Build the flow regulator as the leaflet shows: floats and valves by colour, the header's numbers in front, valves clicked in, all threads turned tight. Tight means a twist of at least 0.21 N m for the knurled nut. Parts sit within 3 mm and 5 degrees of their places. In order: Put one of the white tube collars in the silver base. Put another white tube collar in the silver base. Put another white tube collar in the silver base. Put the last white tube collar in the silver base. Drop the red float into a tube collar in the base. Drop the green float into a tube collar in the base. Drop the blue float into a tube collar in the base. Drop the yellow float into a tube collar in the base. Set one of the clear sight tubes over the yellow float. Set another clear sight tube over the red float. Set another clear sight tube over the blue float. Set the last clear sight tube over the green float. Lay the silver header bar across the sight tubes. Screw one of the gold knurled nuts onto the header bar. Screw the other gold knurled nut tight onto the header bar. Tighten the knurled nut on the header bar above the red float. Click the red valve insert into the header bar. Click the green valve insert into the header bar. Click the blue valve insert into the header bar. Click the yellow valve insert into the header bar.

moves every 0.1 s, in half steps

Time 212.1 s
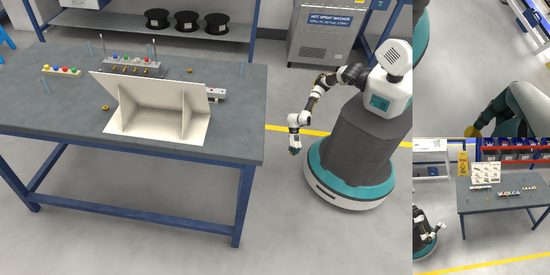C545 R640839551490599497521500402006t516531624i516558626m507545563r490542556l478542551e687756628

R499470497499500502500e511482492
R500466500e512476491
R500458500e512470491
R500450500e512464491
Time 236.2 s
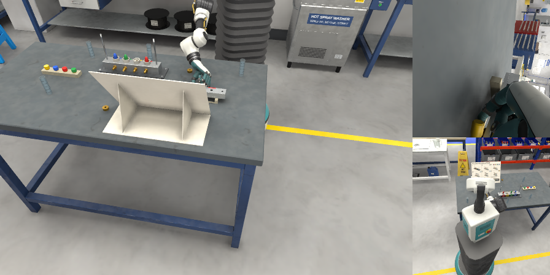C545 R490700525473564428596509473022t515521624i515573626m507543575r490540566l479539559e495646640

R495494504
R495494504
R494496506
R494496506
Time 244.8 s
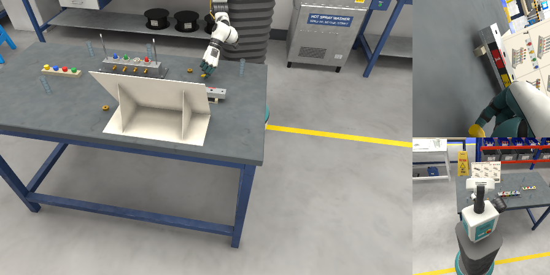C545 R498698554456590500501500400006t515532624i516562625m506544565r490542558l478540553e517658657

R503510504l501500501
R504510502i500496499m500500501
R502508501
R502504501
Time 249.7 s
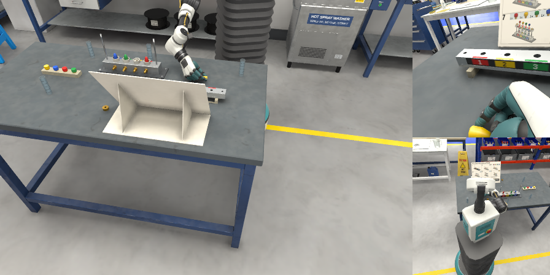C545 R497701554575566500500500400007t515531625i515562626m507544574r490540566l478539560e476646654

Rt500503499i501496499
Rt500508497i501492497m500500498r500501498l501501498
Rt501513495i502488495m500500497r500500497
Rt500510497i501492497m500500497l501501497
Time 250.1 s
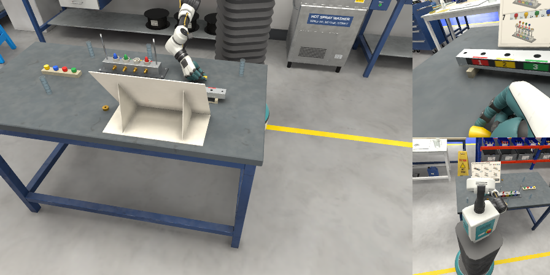C545 R497701554575566500500500400005t515532624i516560625m507544572r490540564l479540558e476646654

R501496503t501510497i502491497m500500497r500500497
R503490504t501511497i502489497m500500497r500500497l500500498
R503482504t501512496i502488496m500500497r500500497l500500498
R502470501t501508498i501491498m500500497r500500497l500500498
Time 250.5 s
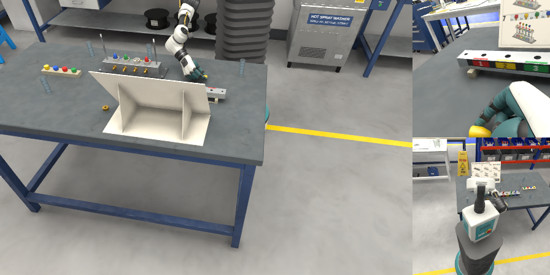C545 R497699554576566500500500400005t515533624i516561625m507544569r490540560l479540555e476646654

R502464501t500505499i500495499m500500497r500501497l500501498
R501472503m500500497l500501498
Rt501505499r500502499
hold
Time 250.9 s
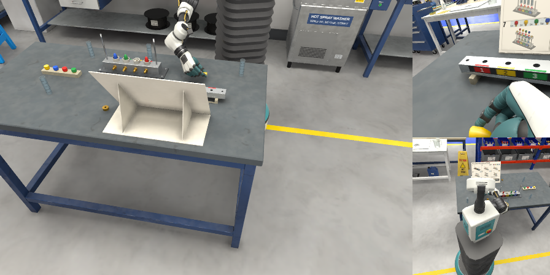C545 R497695554575566500500500400006t515532624i515561626m507544565r490541558l478541553e474646656

hold
R504490500499498506500
R504484500499494515500
R506476501499492527500
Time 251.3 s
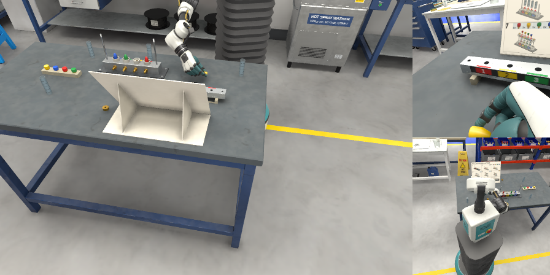C545 R497694554573569501501500400006t515532624i515561626m507544565r490542558l478541553e474646656

R506472501498490533500
R507472499496488537500
R507476499495488538500t500506498i501494498m500500501
R507480499495488538500
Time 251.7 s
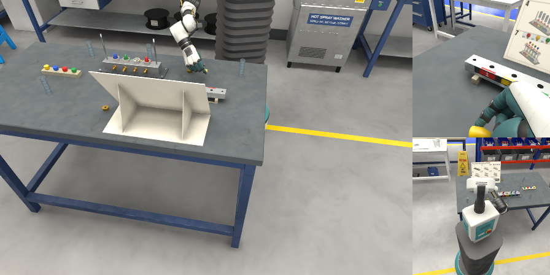C545 R497690554554584504509499400006t515532624i515561626m507544565r490542558l478541553e476647656

R507482499494488540500
R508488498492486539500
R508494498492486539500
R507498499492488536500i501495498
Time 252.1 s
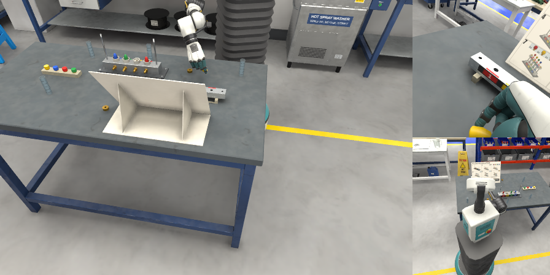C545 R497689553527596503519498402006t515532624i516561625m507544566r490542558l478541553e482650655

R508496502492488536500
R508496502491488538500
R508494502489486537500t501505499
R508492502487486536500
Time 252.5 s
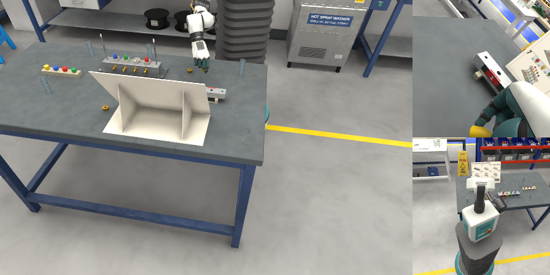C545 R497689553502600497528497404006t515532624i516561625m507544566r490542558l478541553e490653656

R508494502487486536500
R508500502486488538500
R506506501484488537500
R508512502484486537500t501506499
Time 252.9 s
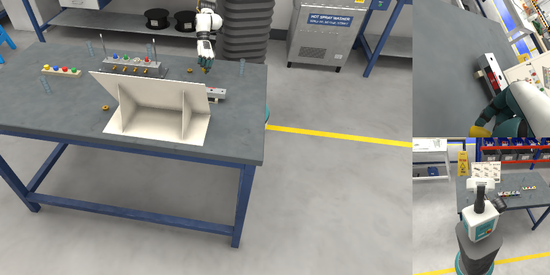C545 R497690553478597487537496407006t515532624i516561625m507544566r490542558l478541553e498657658

R507514504485486535500
R507518504484488534500
R505518503482488533500
R504522505482486533500
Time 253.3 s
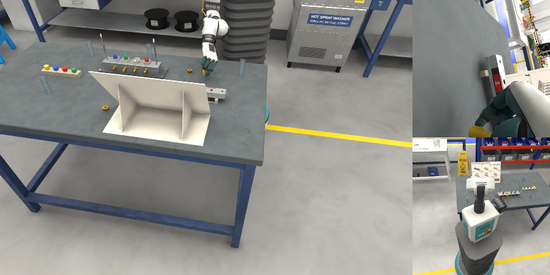C545 R498693552458587474546496412006t516532624i516561625m507544566r490542558l478541553e506660663

R504522505482486533500m500500499
R504522505486490526500
R505514503488492518500
R504508502492496510500
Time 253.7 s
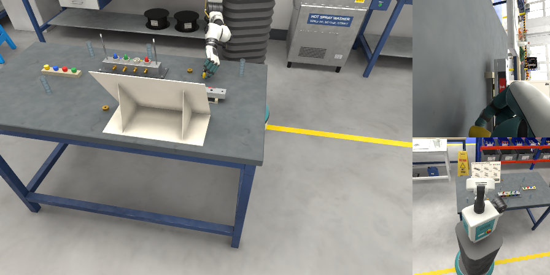C545 R498697553447576463553496415006t516532624i516561625m507544565r490542558l478541553e510662668

hold
R502498501499500502500
hold
hold
R502498501503500504500
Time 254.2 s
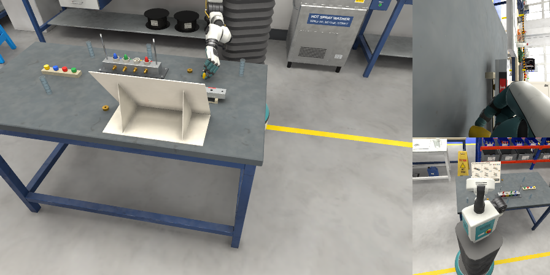C545 R498697552446575462553496416006t516532624i516561625m507544565r490542558l478541553e510662669

R502500501504500505500
R504502502504500505500
R504502502503500504500
R502506501
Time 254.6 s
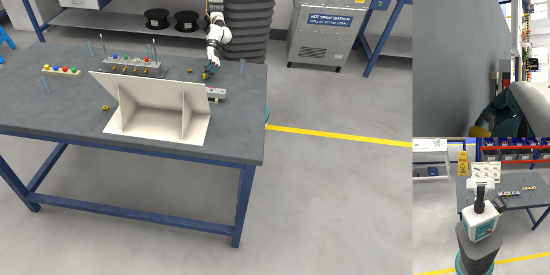C545 R498698553444575464554500416006t516532624i516561625m507544565r490542558l478541553e511662668

R501508503
R501510503
R501508503
R502504501
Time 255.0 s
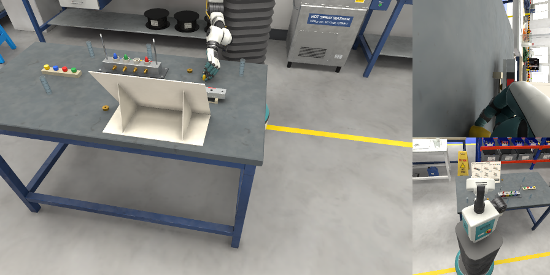C545 R498701553444574464554500416006t516532624i516561625m507544565r490542558l478541553e512662668

hold
R502498501
hold
hold
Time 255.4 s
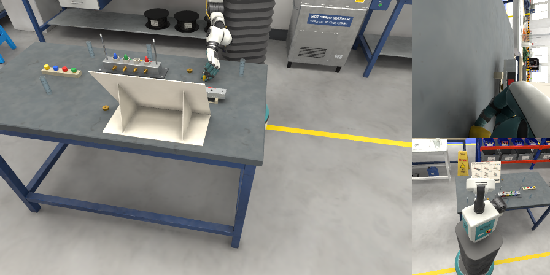C545 R498701553444574464554500416006t515532624i516561625m507544565r490542558l478541553e512662668

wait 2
R500500500
hold
Rt501507498m500500501
Rt501508498i500493499m499500500
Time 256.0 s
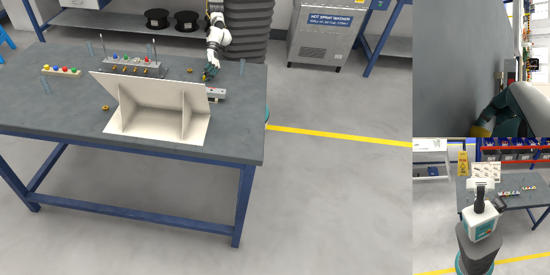C545 R498701553444574464554500416006t515532624i516561625m507544565r490542558l478541553e512662668

Rt502509497i501492498m500500499r500501499
Rt502510497i502490497m500501498l500501499
Rt501505499i501495499m500500499r500500499l500500499
Rt500499500i500501500m500500501r500499501l500500501
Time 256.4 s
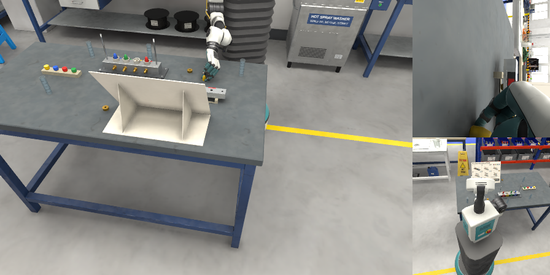C545 R497701553444574464554500416006t515532624i516561625m507545564r490542557l478541552e511662668

Rt500497500i500503500l500499501
Rt500496500i500505500
Rt500493500i499508500m500500502r500500502l500500501
Rt500493500i499509500m500498504r500498503l501498503
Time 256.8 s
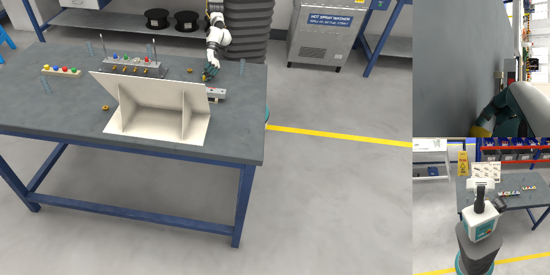C545 R497701553444574464554500416012t515528624i516564625m507545566r490541559l478541553e511662668

Rt500494500i499508500m500500503r500498503l501498503
Rt501496500i500505500m500500502r500498503l501499503
R504494502m500500502r500500502
R509488505t501504500i500498500m499500505r500501504l500500503
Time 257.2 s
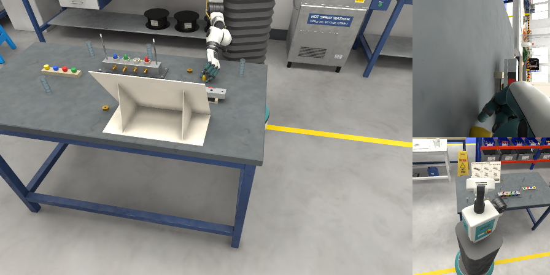C545 R498701553444575464553500416021t515522624i515572625m507544569r490539563l479539557e511662668

R516480509t501509499i501492499m500500502r500501501l500501500
R524468515t501511499i501491499m500500497r500501498l500501498
R529460518t500498500i500499500m500500502r500500501l500500501
R532456520i499503501m500500502l500500502
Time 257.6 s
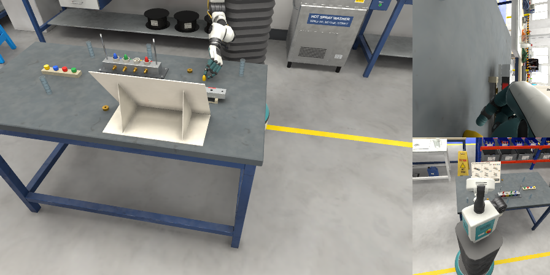C545 R501696555444575464554500416009t516531623i516565624m507543570r491540563l479540557e514662670

R525464516m500499503l500500502
R515480510m500500502l500500501
hold
R500496500
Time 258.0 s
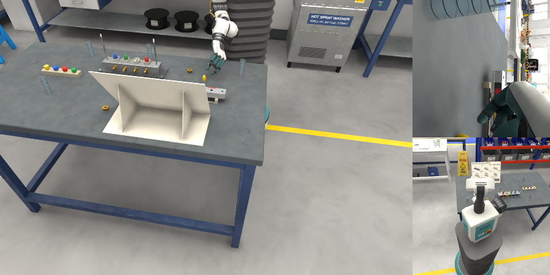C545 R505692557444574464554500416017t515524624i515569626m507543574r491540566l478539559e517663672

hold
hold
hold
R504496502
R504496500
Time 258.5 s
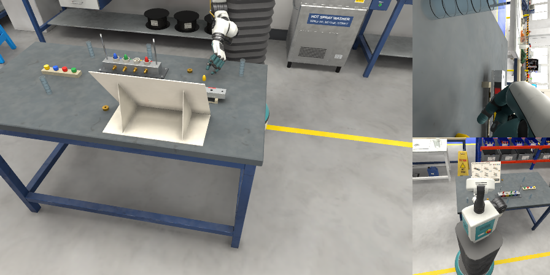C545 R505692557444574464554500416017t515524624i515569626m507543574r491540566l478539559e517663672

hold
hold
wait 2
Rt500496501i501505501m499500504
Rt500487502i502516502m499502519
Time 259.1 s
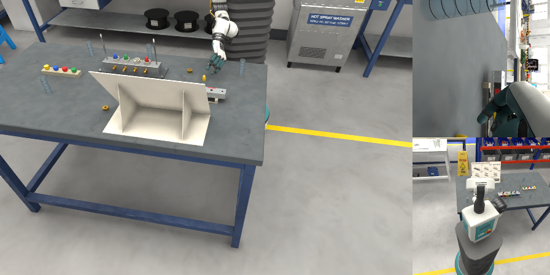C545 R505692557444575464554500416018t515524624i515570626m506543575r491540566l478539559e518663672

Rt500474501i505524501m498528543
Rt500471499i507528498m499552545
Ri506518498m501553529
Rt500487497i504509498m502534508
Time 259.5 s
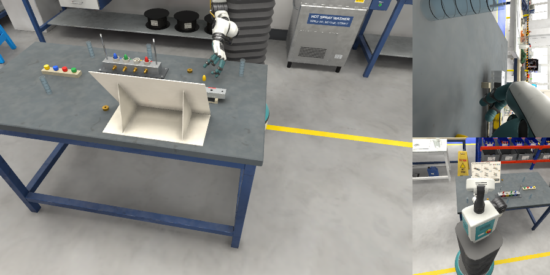C545 R505692557444575464554500416077t515496625i521598626m504579623r491540566l478539559e518663672

Ri502505499m502518500
hold
hold
Rm500502500
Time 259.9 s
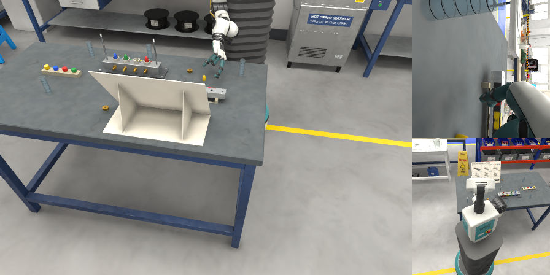C545 R505692557444575464554500416096t515488623i524604625m507607626r491540566l478539559e518663672

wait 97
R501486498503504495500t500508502i500496501m500495500
R500474496506510489500t500518502i500488501m500488500
R498462492510516482500
R496460491514520478500t500511500m500489500
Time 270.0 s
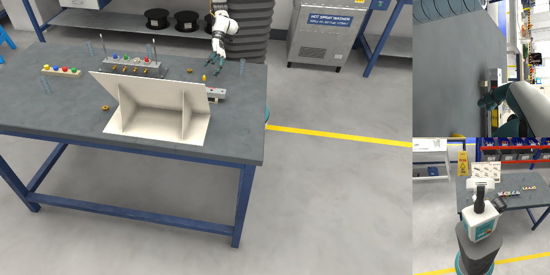C545 R505688556447579470549500413077t515503625i524593627m507596626r491540566l478539559e517662668

R493462487514522474500t500509500i500493499m500488500
R492470486513524473500t500511500i500491500m500488500
R486480488511524472500t500512500i500490500m500488500
R482486488511524472500t500510500i500490500m500488500
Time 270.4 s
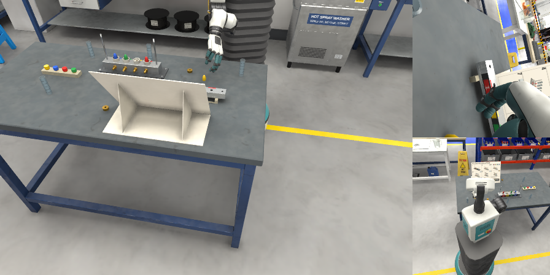C545 R503684554457589483536500407057t515513625i524585626m507584626r491540566l478539559e513659659

R478490490509524471500t500509500i500490500m500488500
R475492491507524470500t500509500i500488500m500487500
R476502494506524469500t500505500i500488500m500494500
R481512494506524469500t500504500i500493500m500495500
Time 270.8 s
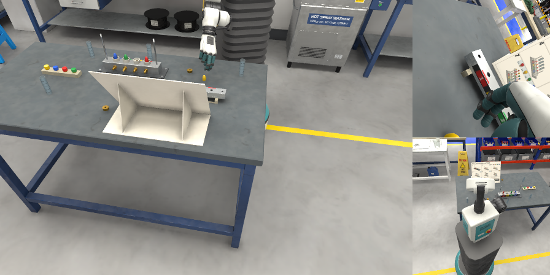C545 R499683552477597495518500402029t515525625i524570626m507568626r491540566l478539559e505656654

R486526497506524469500t500502499i500498499m500498499
R489534499502522471500t500508498i500497499m500495499r500500499l501500499
R493534501501518478500t500502500i500499500m500499500r500500501l501500500
R496528503500512484500i500499500
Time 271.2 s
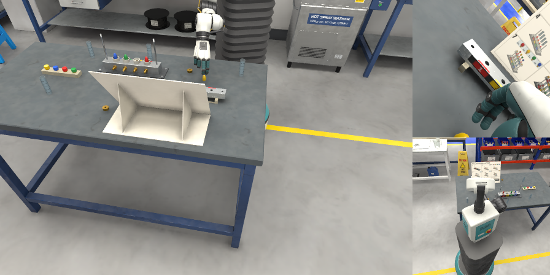C545 R497690552495600500504500400019t515530624i524565625m507564625r491540565l479539559e500655654

R501514503500508491500l500500501
R501504503t500499500
hold
hold
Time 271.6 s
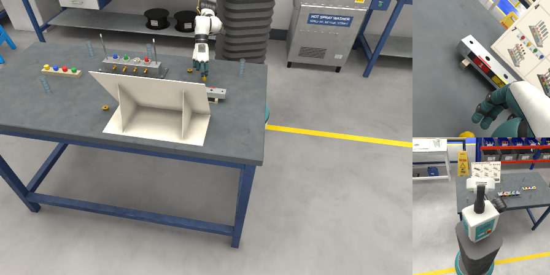C545 R497692552500600500500500400022t515528624i524565625m507565625r491540566l479539560e499656655

R501508503
R501520503
R503526504498500499500
R503524504
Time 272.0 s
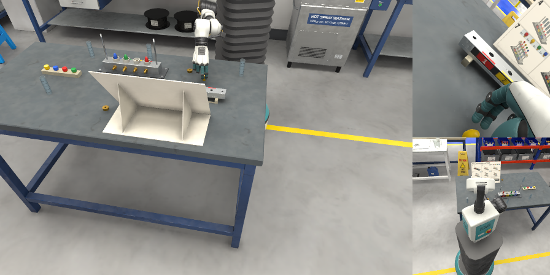C545 R497696552500600500500500400022t515528624i524565625m507565625r491540567l479539560e499656655

R503518504
R501512503
R502502501
hold
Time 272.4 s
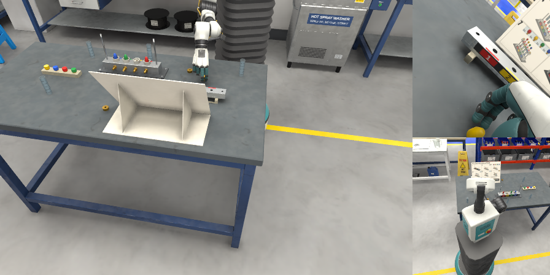C545 R497699552500600500500500400022t515528624i524565625m507565625r491540567l479539560e500656656

hold
Rt500505500i500496500m500495500
hold
Rt500505500i500496500m500494500
Rt500505500i500495500m500494500
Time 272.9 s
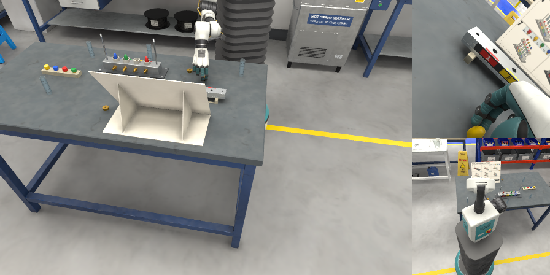C545 R497699552500600500500500400014t515532625i524561625m507561626r491540567l479539560e500656656

Rt500499500m500499499
Ri500495500
Rt500505499i500499500m500496499r500500499
Rt501511497i499499499m499494498r500500497l500500498
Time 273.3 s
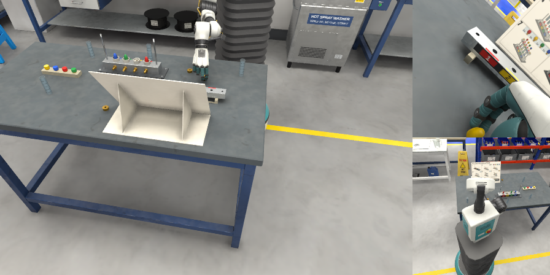C545 R497699552500600500500500400013t515531625i524558626m507559626r491540566l479539560e500656656

R502494501t501509498i499500499m500496499
R502486501r500500497l500500497
R502474501i500498499m500496498r500500497
R501460503i500497499l500500498
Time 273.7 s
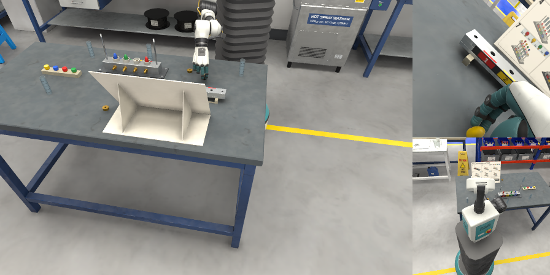C545 R497696552500600500500500400012t515533625i524560625m507559626r491540562l479539556e500656656

R501462503m499495498r499501498l500501498
R502476501t500507498r499501498
R502490501l500501498
Rr500501498
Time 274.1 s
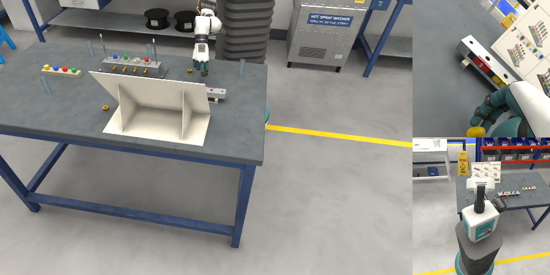C545 R497692552500600500500500400012t515533625i524559625m506559625r490541560l478540555e499656655

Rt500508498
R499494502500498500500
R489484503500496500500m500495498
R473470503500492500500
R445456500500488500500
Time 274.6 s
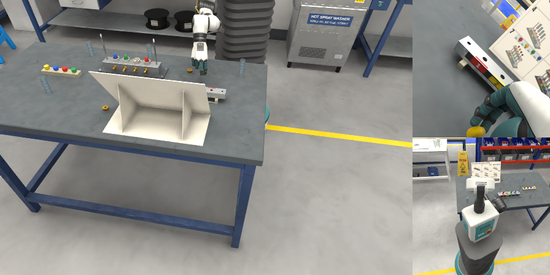C545 R495691552500600500502500400011t515533625i524559625m506559625r490542559l478541554e496655655

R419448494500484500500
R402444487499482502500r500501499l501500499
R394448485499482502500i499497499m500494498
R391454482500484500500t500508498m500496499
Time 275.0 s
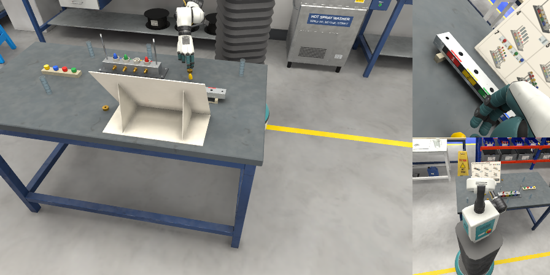C545 R476680550499600499514500401002t515539623i523557624m506555624r490542558l479541553e478646652

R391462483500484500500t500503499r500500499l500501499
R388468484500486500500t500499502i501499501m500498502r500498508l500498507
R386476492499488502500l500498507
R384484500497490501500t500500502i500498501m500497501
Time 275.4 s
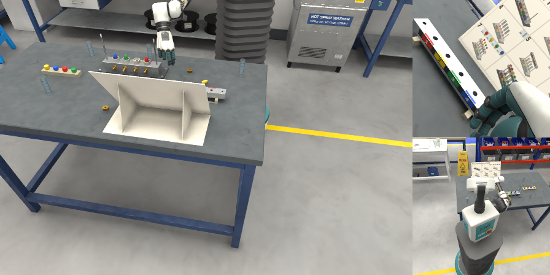C545 R454675547499600500524500403000t515540624i524556625m506553626r490540564l479539558e466634647

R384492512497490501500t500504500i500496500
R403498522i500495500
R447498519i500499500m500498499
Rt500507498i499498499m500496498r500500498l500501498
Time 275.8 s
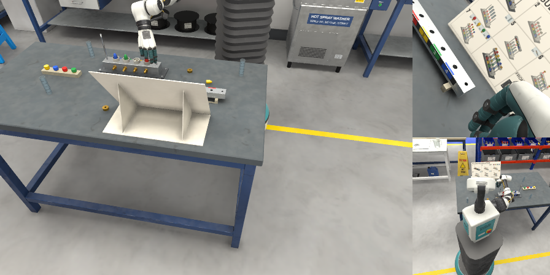C545 R435675549499600499529499404000t515542625i524552626m506551626r490540566l479539560e460626645

Rt500508497i499498498r500500497l501500497
Rt500505498i499499499m500497499r500500498l501500498
R503496504t500501500i500503501m500497498r500500498l501500499
Rt499488503i500516504m499491490r500500499
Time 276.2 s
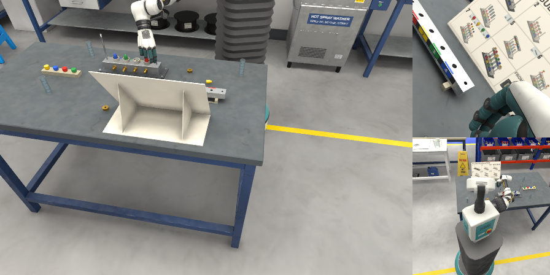C545 R435675549499600499528499404000t515543624i523554625m507551626r490540563l479539557e460626645

Rt499470504i500532504m498486473r500500501
Rt498454500i496541500m499491458r500500502l500500501
Rt501464498i493534496m501500463l500500502
Rt501475496i493522495m501506478r500500502
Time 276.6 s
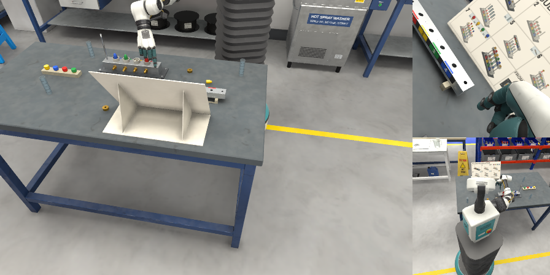C545 R435675549499600499528499404051t514502626i520595627m505539583r490540564l479539558e460626645

Rt501486496i495510496m501504492l500500502
Rm500502497
Rt500496499
hold
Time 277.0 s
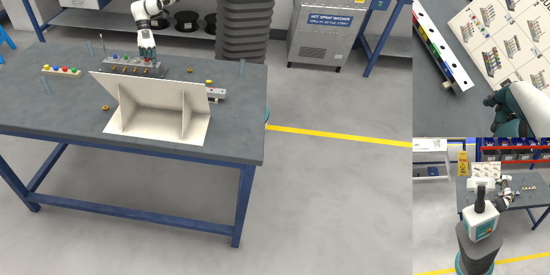C545 R435675549499600499528499404070t515488623i515601625m506543575r490540566l479539560e460626645

hold
hold
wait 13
R525500500499502502500t500506501i500498500
R552502497498506504500t500516501i500489500
